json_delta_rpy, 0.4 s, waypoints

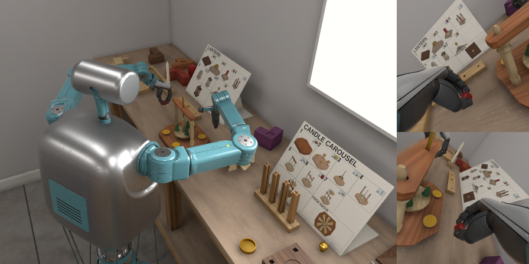R 594 -142 115, 0 0 -100, 86 51 0, 12, tips 16 34 124, 24 60 125, 6 61 125. L 628 180 115, 0 0 -100, -94 34 0, 13, tips 16 -32 125, 24 -58 125, 6 -60 126. Base. Camera -625 -818 1084, 68 43 -59, 54 -84 0

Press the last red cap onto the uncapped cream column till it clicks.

{"right": {"position": {"x": -65.8, "y": 37.7, "z": 91.2}, "rotation": {"roll": 0.0, "pitch": 0.3, "yaw": 0.0}, "grip": 0.00, "thumb": {"thumb_x": 0.7, "thumb_y": 12.2, "thumb_z": -3.9}, "index": {"index_x": -1.4, "index_y": -5.9, "index_z": -1.9}, "middle": {"middle_x": -0.3, "middle_y": -6.3, "middle_z": -2.5}}, "left": {"position": {"x": -33.0, "y": -64.8, "z": 91.4}, "rotation": {"roll": 0.1, "pitch": 0.2, "yaw": 0.0}, "grip": 0.00, "thumb": {"thumb_x": 0.5, "thumb_y": -10.3, "thumb_z": -2.7}, "index": {"index_x": -0.8, "index_y": 3.9, "index_z": -1.3}, "middle": {"middle_x": -0.4, "middle_y": 6.3, "middle_z": -2.7}}, "base": {"forward": 0.0, "left": 0.1, "turn_left": 0.0}}
